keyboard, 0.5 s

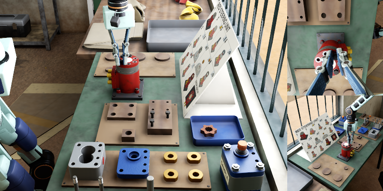R -90 559 1126, -1 100 1, -98 0 -20, 12. Base. Camera 1527, -1 53 85, 100 2 0

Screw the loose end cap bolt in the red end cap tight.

> a5 w2 e46 x4
